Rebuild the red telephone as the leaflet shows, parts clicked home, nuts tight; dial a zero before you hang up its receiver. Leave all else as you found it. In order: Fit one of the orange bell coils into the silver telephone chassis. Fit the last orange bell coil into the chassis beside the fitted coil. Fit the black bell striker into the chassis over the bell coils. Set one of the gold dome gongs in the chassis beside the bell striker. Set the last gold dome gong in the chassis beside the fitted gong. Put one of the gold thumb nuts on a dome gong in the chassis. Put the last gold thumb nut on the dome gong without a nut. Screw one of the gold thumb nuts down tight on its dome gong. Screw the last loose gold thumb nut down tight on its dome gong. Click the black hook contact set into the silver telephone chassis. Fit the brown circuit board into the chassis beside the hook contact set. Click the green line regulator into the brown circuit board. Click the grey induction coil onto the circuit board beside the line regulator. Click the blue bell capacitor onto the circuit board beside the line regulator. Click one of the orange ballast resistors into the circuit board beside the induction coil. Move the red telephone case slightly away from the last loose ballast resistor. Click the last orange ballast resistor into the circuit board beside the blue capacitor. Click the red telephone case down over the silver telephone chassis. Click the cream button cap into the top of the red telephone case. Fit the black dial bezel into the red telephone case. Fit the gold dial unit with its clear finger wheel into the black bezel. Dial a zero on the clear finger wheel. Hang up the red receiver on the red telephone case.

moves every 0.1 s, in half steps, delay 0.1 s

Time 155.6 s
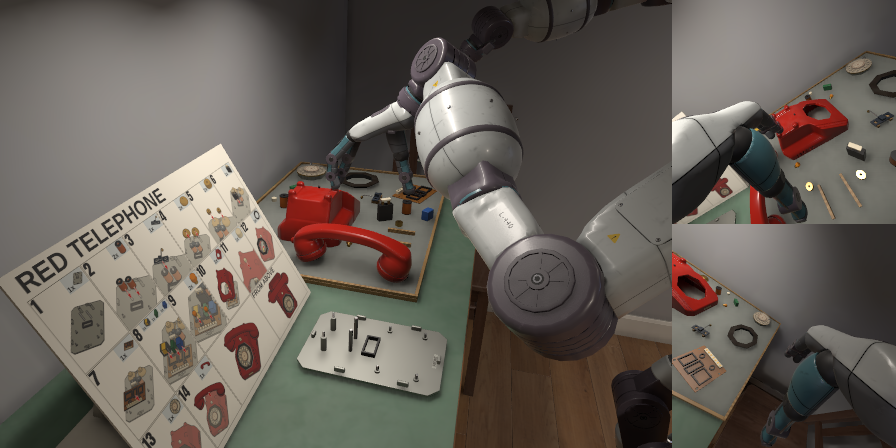C527 R567580586500600500404500528119t521486652i530630654m506630655e704496590 L517589475500600500596500472119t521513652i530370654m506370654e560578363

hold
R498490501e504506499 L498488501e522516516
R498470501501500502500e499464498 L498468501501500502500e555532541
R501458502e489408498 L498456501e577530555
R503460500e480388497 L500464500e584522557
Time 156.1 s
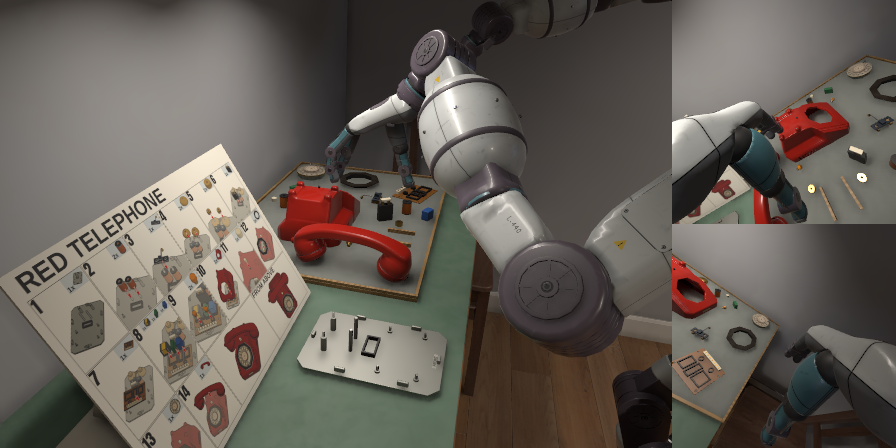C527 R567574586499600501404498529119t521486652i530630654m506630655e703488590 L517583476500600501596500472119t521513652i530370654m506370654e569583370

R505488496499500498500e478418497 L503490498e584528557
R503510498 L503514498497500500500e570538548
L502518499e537528527
R497502502
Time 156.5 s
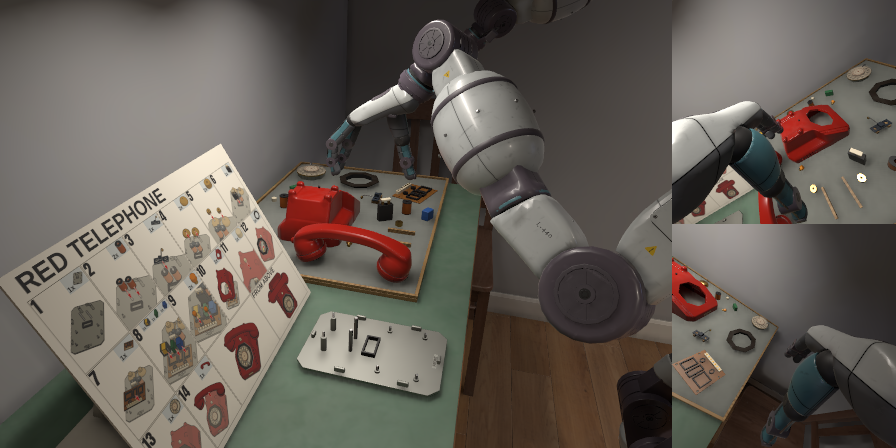C527 R568574586500600501404500529119t521486652i530630654m506630655e700478589 L517583475501600500596499472119t521514652i530370654m506370654e583589379

R497494500500500500500
L502500499
B500499502
B501496510
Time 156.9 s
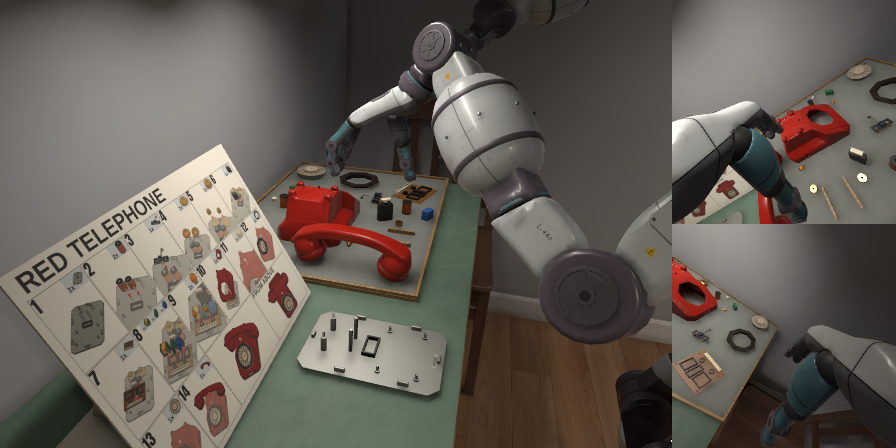C527 R567573586500600501404500528119t521486652i530630654m506630655e699477589 L517583475500600500596500472119t521514652i530370654m506370654e583589379

R500500503 B501492522
B502487536
B503482548
B505478558
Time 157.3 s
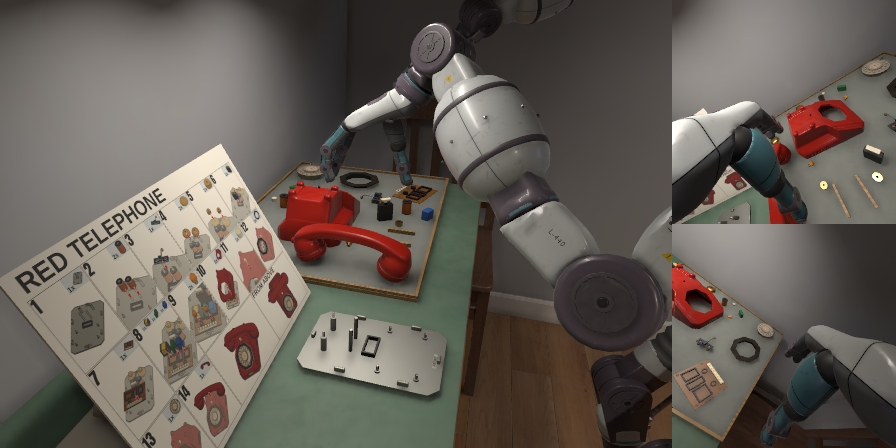C527 R552573579500600501402500519119t521486652i530630654m506630655e683477596 L513582464500600500598500482119t521514652i530370654m506370654e588589375

B505475566
B506472571
B506471575
B506471576
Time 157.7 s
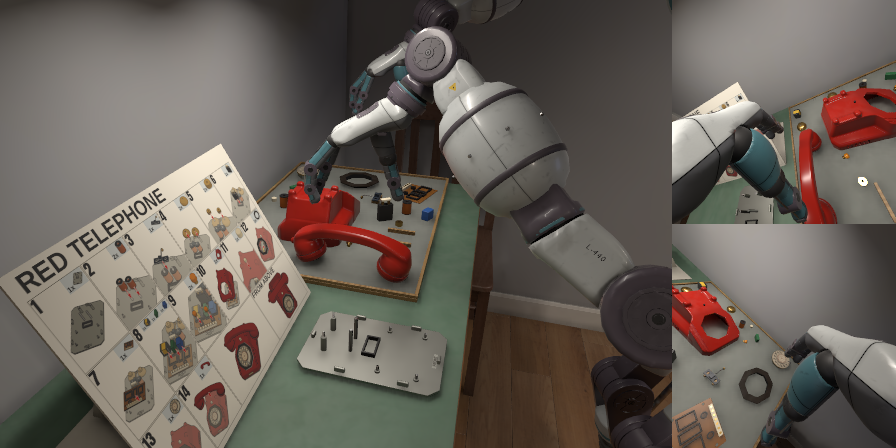C527 R521573562500600501400500498119t521486652i530630654m506630655e646477605 L507583441500600500600500502119t521514652i530370654m506370654e599589369

B506472575
B506474571
B505476564
B504479555
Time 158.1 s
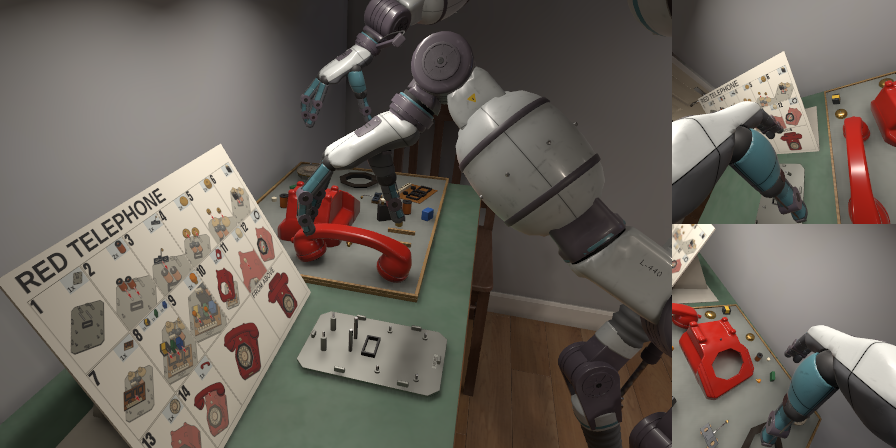C527 R494574537500600501403500477119t521486652i530630654m506630655e607477606 L506583416500600500597500524119t521514652i530370654m506370654e611589365

B504483545
B503488534
B501493521
hold
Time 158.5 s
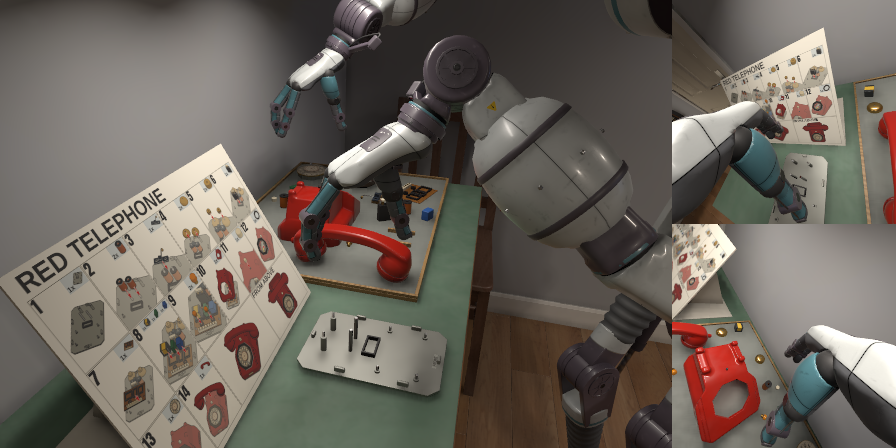C527 R483574522500600501406500466119t521486652i530630654m506630655e588477603 L508583403500600500594500534119t521514652i530370654m506370654e618589364

hold
hold
hold
hold
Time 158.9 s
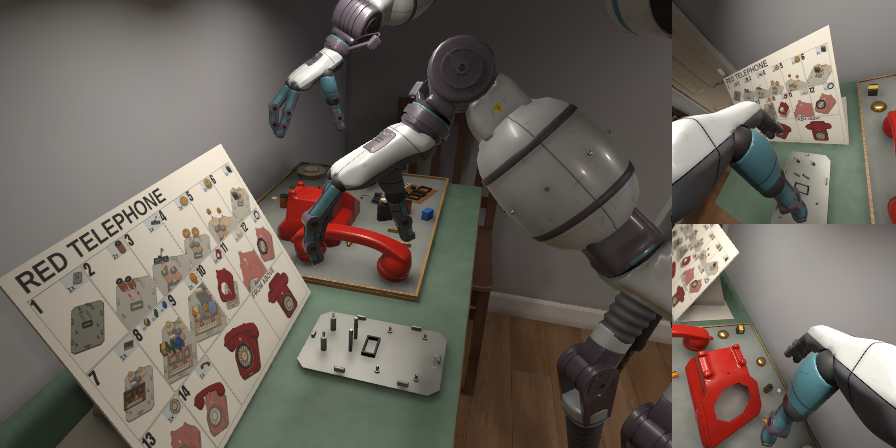C527 R484573522499600500406500466119t521486652i530630654m506630655e588477603 L509582403500600500594500534119t521514652i530370654m506370654e618589364

hold
hold
hold
Lt501500500i500499500
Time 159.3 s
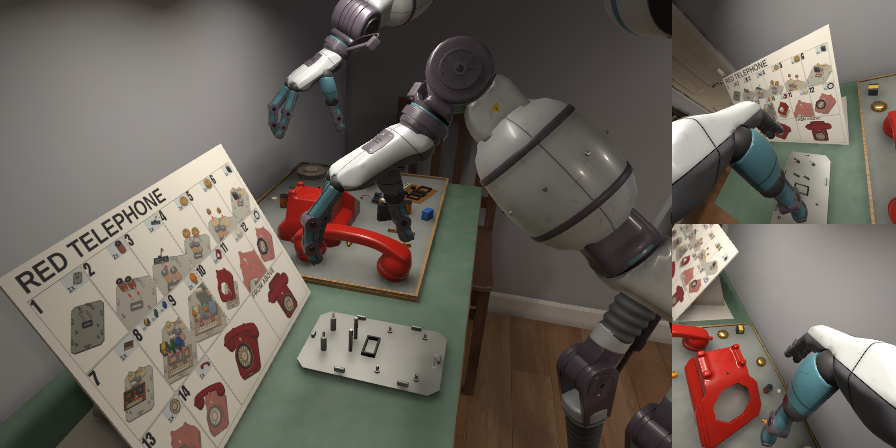C527 R483573522500600500406500466119t521486652i530630654m506630655e588477603 L508583403500600500594500534119t521514652i530370654m506370654e618589364

Lt525485503i501492497m500495500
Lt562449494i504473486m500483497
Lt573413472i506462476m500465490
Lt543393448i506464473m500455480
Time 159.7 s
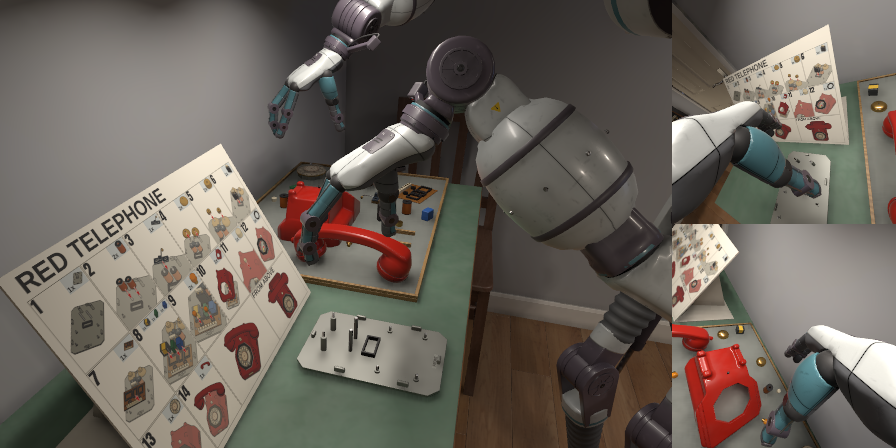C527 R483574522500600500406500466119t521486652i530630654m506630655e588477603 L508583403500600500594500534100t582469647i533347642m506352652e618589364

Lt496406446i504479482m501461476
Lt476442465m501481486
Lt480476486i500498498m500494494
Lt492499502i495515513m499512510
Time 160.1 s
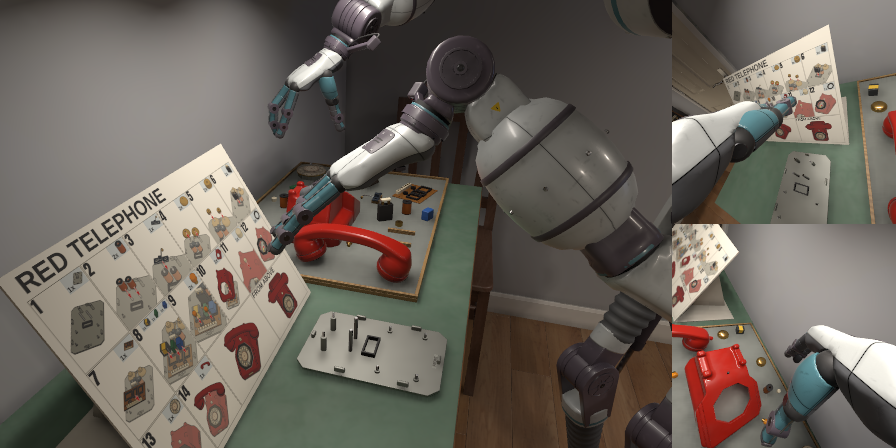C527 R483573522499600500406500466119t521486652i530630654m506630655e588477603 L508583403500600500594500534036t580376594i537326624m506315631e618589364

Lt493518513i488552532m499558525
Lt484535516i489589531m500612501
Lt469549508i495590516m502609460
Lt462551494i500564500m504569440
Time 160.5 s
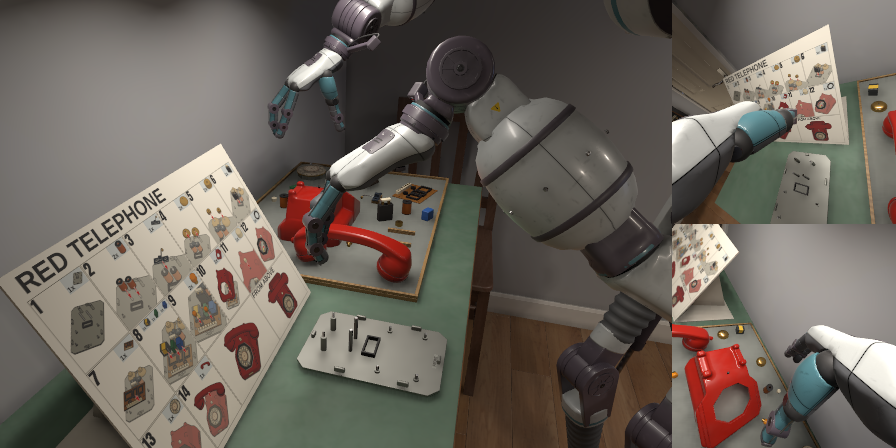C527 R483573522500600500406500466119t521486652i530630654m506630655e588477603 L508583403500600500594500534000t560407610i525412659m506424636e618589364

Lt472534492
Lt483519493i500508498m501505485
Lt488509494i499496500m500501495
Li500502499
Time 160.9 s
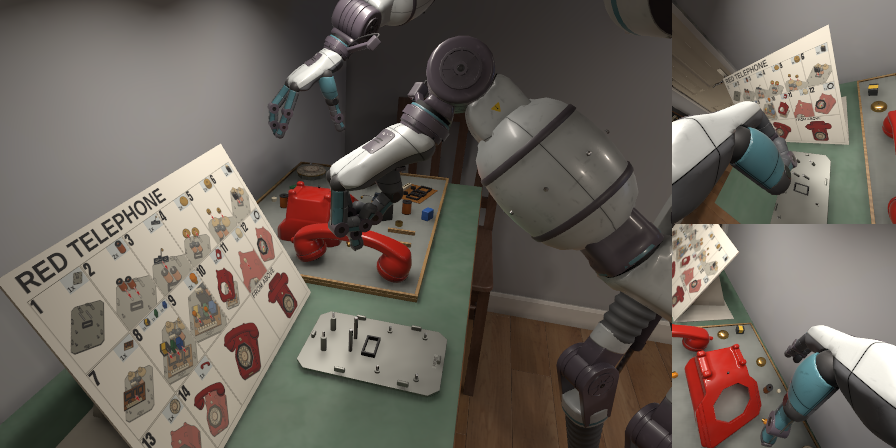C527 R483573522499600500406500466119t521486652i530630654m506630655e588477603 L508583403500600500594500534000t533445604i525437655m509446595e618589364

L500498503t497501497i500503498
L496494508500502503500t499500498i500500499e494494495
L492488513t499499498e489488485
L490484520501504504500t499498498e482480479
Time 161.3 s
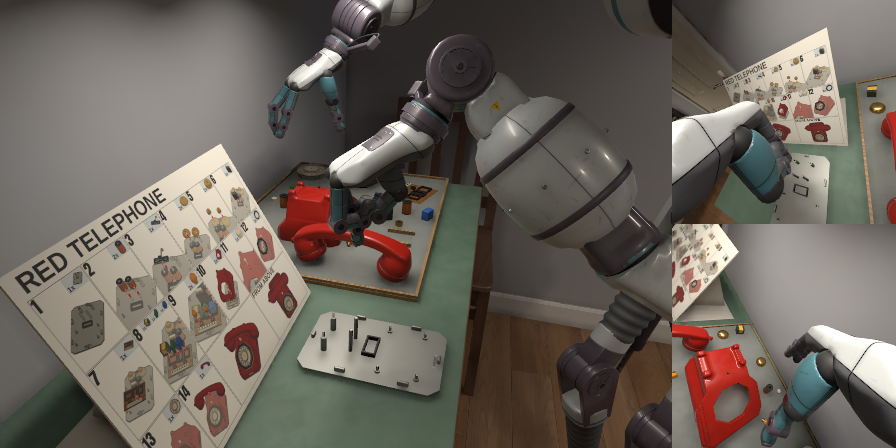C527 R484573522500600500406500466119t521486652i530630654m506630655e588477603 L508581405499600500594501533000t531448602i526441653m508446593e617587363

L486480525500506507500e478474474
L486478532500508507500t499497498e475470469
R500500500 L487474537500508507500e470460465
L487476537500508507500e469454461
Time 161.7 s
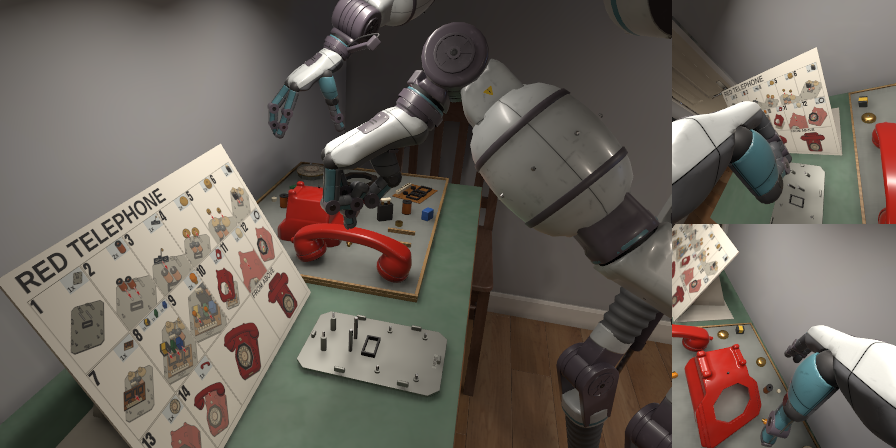C527 R484574522500600500406500466119t521486652i530630654m506630655e588477603 L504577411494600499596506528000t530448602i526441653m508446593e611581356

L488478538500508507500e468448456
L491484539501510504500e466444453
L494488532501510504500e468438449
L497494527e469434448
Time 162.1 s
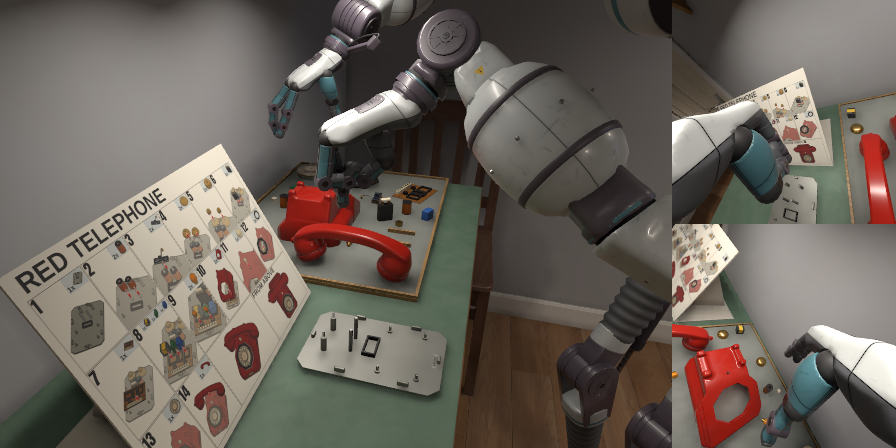C527 R484574522500600500406500466119t521486652i530630654m506630655e588477603 L502573419490599499597510522000t530447602i526441653m508446593e604569347

L501496522503506500500e471428447
L502504513e475424446
L505510504500502497500e478422447
L507514492502500496500e482420449
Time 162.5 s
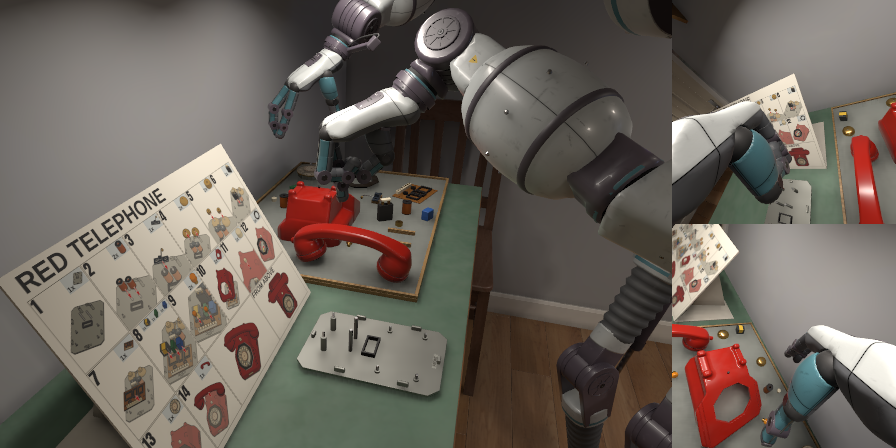C527 R483573522499600500406500466119t521486652i530630654m506630655e588477603 L503574422489599499597511520000t530447602i526441653m508446593e598552336

L508516484501498494500e486422451
L508516477501496494500e491422454
L510518470502494493500e495426456
L510518463502494493500e498430460
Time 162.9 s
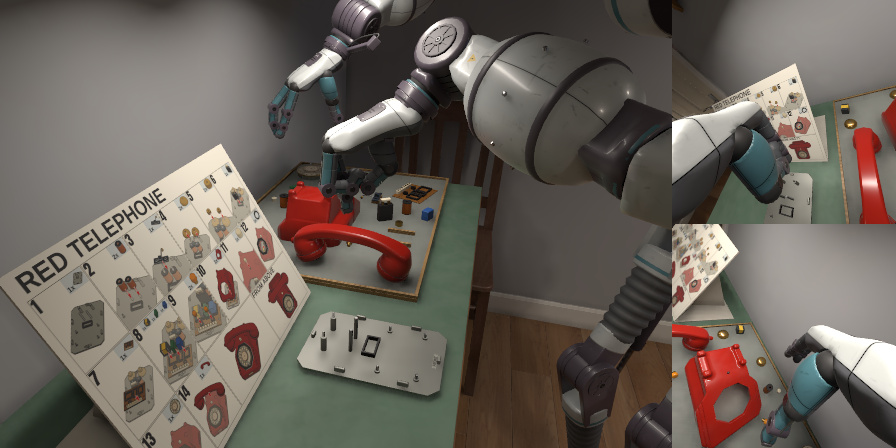C527 R483573522499600500406500466119t521486652i530630654m506630655e588477603 L505577418493600499597507523000t530447602i526441653m508446593e596536326

L509518458501492492500e501434464
L508514460500490493500e500438470
L507512462501490494500e503446473
L510514466501492494500e505458476
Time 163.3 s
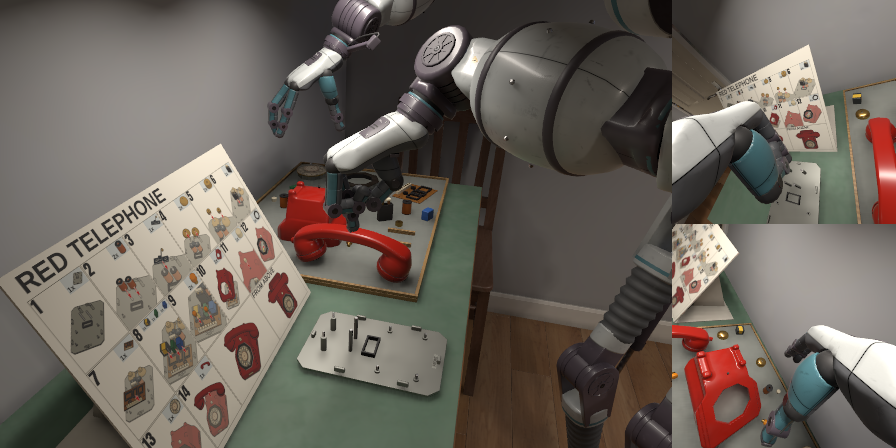C527 R484574522500600500406500466119t521486652i530630654m506630655e588477603 L507581409498600499596502529000t530447602i526441653m508446593e596523319

L505506469502492496500e506462481
L504504475500494497500e503470488
L504506482500496497500e503480490
L503502490e501488494
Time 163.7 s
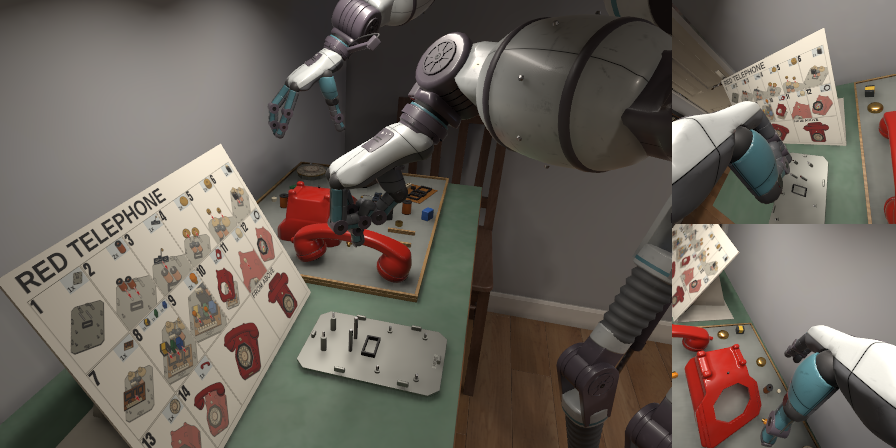C527 R484574522500600500406500466119t521486652i530630654m506630655e588478603 L508583404500600500594500534000t530447602i526441653m508446593e597517316

hold
L500500500
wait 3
Ri501500500
Ri502500500m501500500
Ri503500500m502500500
Rm503500500
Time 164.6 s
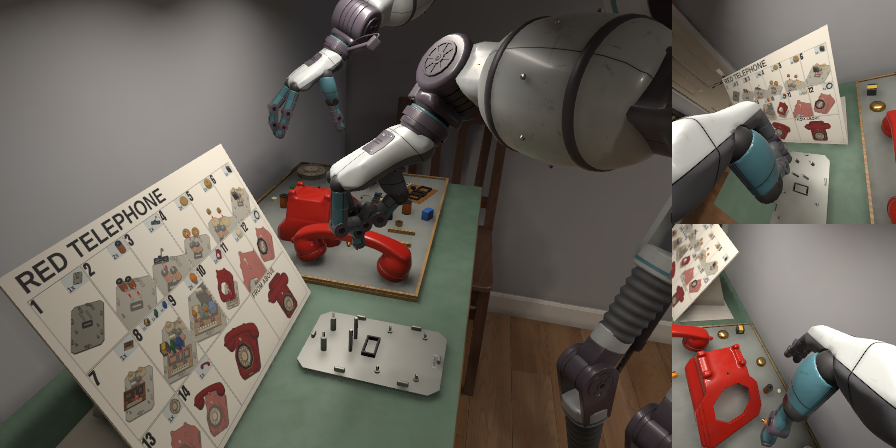C527 R483574522499600500406500466119t521486652i531629654m506630655e588478603 L508583403500600500594500534000t530447602i526441653m508446593e597516316

hold
hold
Ri501500500
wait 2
Re504518505
Re507534510
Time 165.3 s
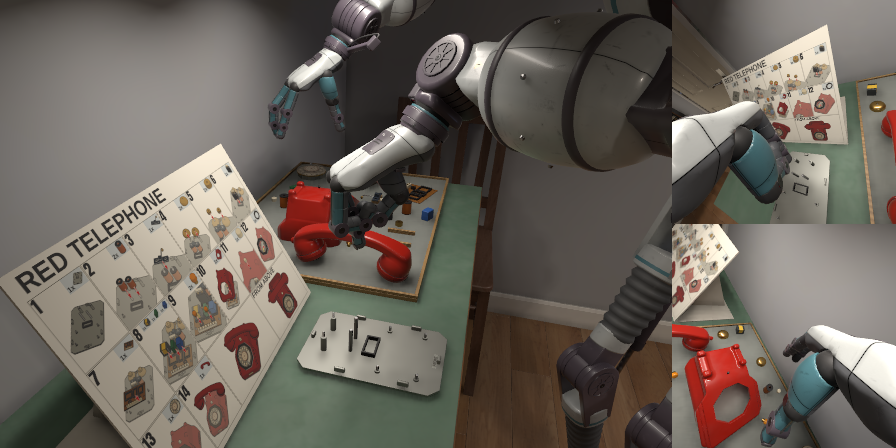C527 R483573522499600500406500466119t521486652i534629654m509630655e588479603 L508583403500600500594500534000t530447602i526441653m508446593e597516316

Re508536511
R500500500e508532507
Re508528504
Re505524504 Le500502500
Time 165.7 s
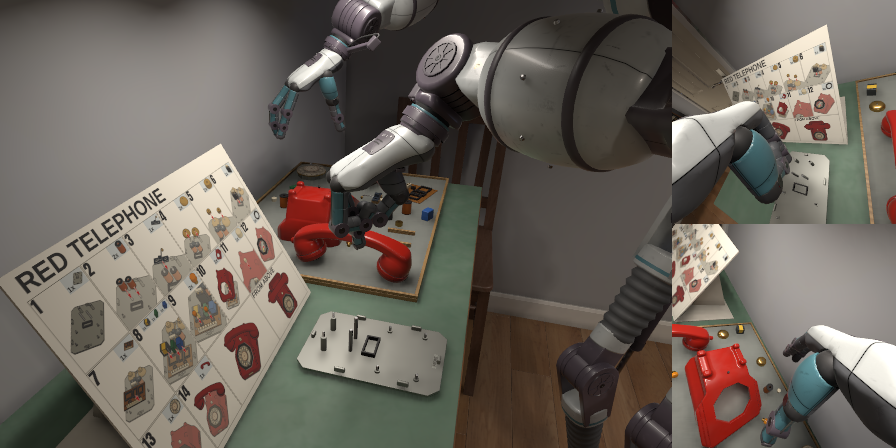C527 R484574522500600500406500466119t521486652i534629654m509630655e590486605 L508583403500600500594500534000t530447602i526441653m508446593e597517315

R499498498e507516502
Re504510499
hold
hold
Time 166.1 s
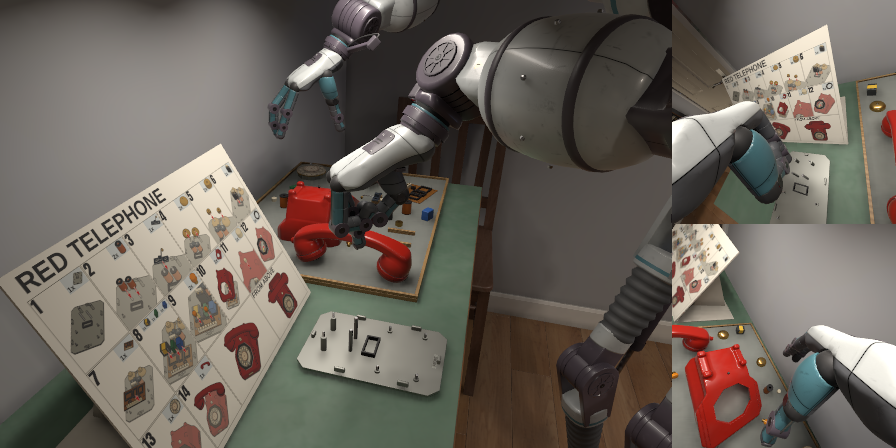C527 R484574522500600500406500466119t521486652i534629654m509630655e591489605 L508583403500600500594500534000t530447602i526441653m508446593e597517315

hold
hold
R504486499t500502501i500495501m500497500 L498486497
R514474499500498500500t500506501i500491501m500494500 L492474489
R541470495500490500500t500509501i500489500m500491500e544550520 L479472468506506501500
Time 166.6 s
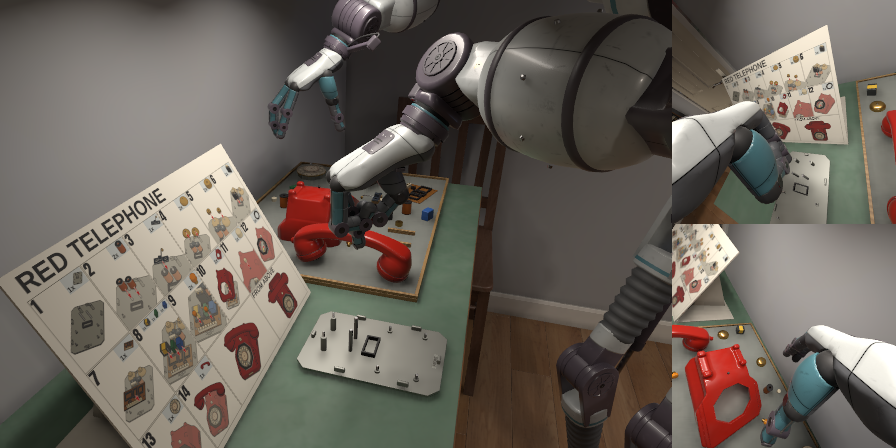C527 R484572522500600500406500466119t521487652i534626654m509629654e593491606 L508581403500600500594500534000t530447602i526441653m508446593e597515315

R566478491500480500500t500511501i500489500m500490500e561574525 L467480448516514501500
R586490489498462501500t500511501i500490500m500489500e577590523 L456492430526522501500
R596506489500448500500i500490500m500489500 L453512423533530501500
R579508489498450501500i500489500m500489500 L448520419536532501500
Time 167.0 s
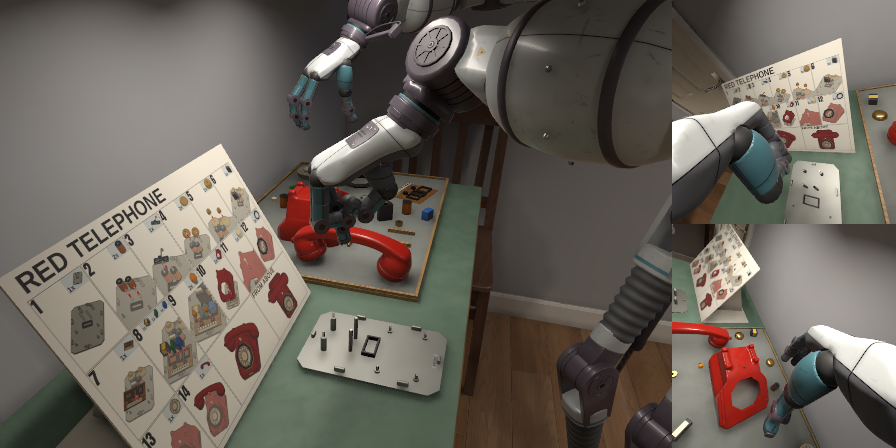C527 R499569520499600500415499448093t522501656i534612655m509616654e609510611 L500578392501599513598496522000t530447602i526441653m508446593e608515306

R558510492498460501500t500501498i500489500m500489500 L446524420537532500500e544514472
R548514494499468498500t500504499i500489500m500489500 L450536428536530498500t500498498
R544514495499470498500t500508499i500489500m500489500 L453542436535528497500
R560522493499460498500t500510500i500489500m500489500 L461558444531526495500
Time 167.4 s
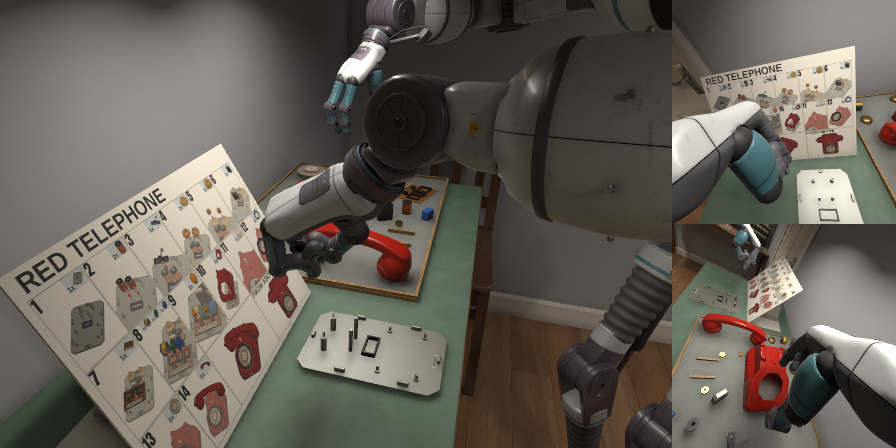C527 R512570519498600499433498426075t522505653i534598655m509602655e617518612 L490584377508593537600492497000t530447601i526441653m508446593e613520304

R583532491499446498500t500511500i500495500m500489500 L465568452528524494500
R590548491499436498500t500511500i500495500m500495500 L475570466520516497500
R586560492499434498500t500511500i500497500m500495500e518510501 L487562482510508500500
R571572492499444498500t500511500i500497500m500496500e506502501 L494544492503502500500
